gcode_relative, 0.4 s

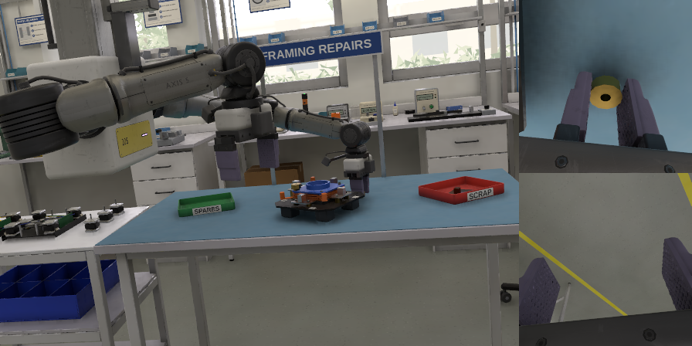R 470 -400 257, 0 0 -100, 47 88 0, 94. L 631 351 29, 0 0 -100, 42 91 0, 26. Base. Camera 679 -1313 412, -20 96 -18, 98 19 -12

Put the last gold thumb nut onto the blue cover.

T2 G91 G1 X-0.3 Y0.5 Z13.3 A0.0 B0.0 C0.0 S0.0
